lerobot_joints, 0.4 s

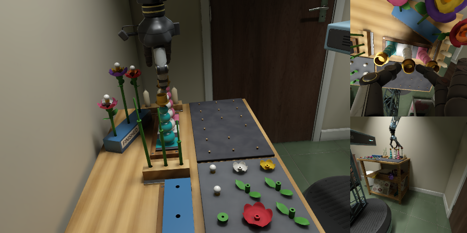R joints -43 68 70 79 114 -78 -54, 230 775 1002, 5 -1 -100, 98 -19 5, 35, tips 0 -30 175, 30 122 160, 0 28 178, -30 123 158. Torso joints 554. Base. Camera -502 951 1252, 86 -24 -46, -32 -94 -10
{"j1.pos": -43.3, "j2.pos": 68.0, "j3.pos": 70.4, "j4.pos": 78.8, "j5.pos": 113.8, "j6.pos": -78.2, "j7.pos": -53.7, "grip.pos": 23, "thumb_x.pos": 0.0, "thumb_y.pos": -30.1, "thumb_z.pos": 175.5, "index_x.pos": 30.3, "index_y.pos": 121.7, "index_z.pos": 159.7, "middle_x.pos": 0.0, "middle_y.pos": 28.2, "middle_z.pos": 177.7, "ring_x.pos": -30.3, "ring_y.pos": 123.3, "ring_z.pos": 158.3, "t1.pos": 554.1, "forward.pos": 0.0, "left.pos": 0.0, "turn_left.pos": 0.0}

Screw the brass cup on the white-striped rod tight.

{"j1.pos": -43.2, "j2.pos": 68.0, "j3.pos": 70.6, "j4.pos": 79.0, "j5.pos": 113.7, "j6.pos": -78.1, "j7.pos": -54.7, "grip.pos": 21, "thumb_x.pos": 0.0, "thumb_y.pos": -27.1, "thumb_z.pos": 175.5, "index_x.pos": 30.3, "index_y.pos": 125.5, "index_z.pos": 155.9, "middle_x.pos": 0.0, "middle_y.pos": 25.2, "middle_z.pos": 177.7, "ring_x.pos": -30.3, "ring_y.pos": 124.0, "ring_z.pos": 157.6, "t1.pos": 554.1, "forward.pos": 0.0, "left.pos": 0.0, "turn_left.pos": 0.0}
